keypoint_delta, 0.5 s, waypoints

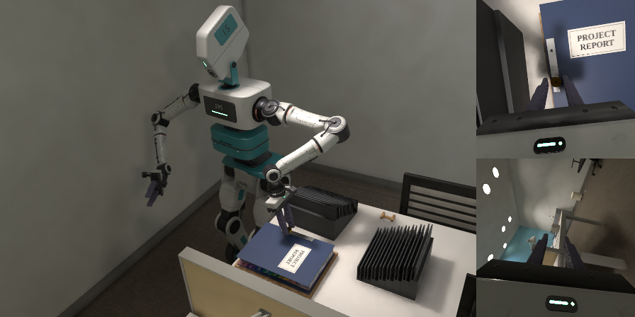R -531 1043 1508, -11 0 -99, -6 100 1, 40. L 91 1070 1256, 19 97 -13, -57 0 -83, 38. Base. Camera 1891, -5 50 87, 99 11 0

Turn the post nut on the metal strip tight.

R501501499499499501499499501 L523497485468506523440506537 B500500500
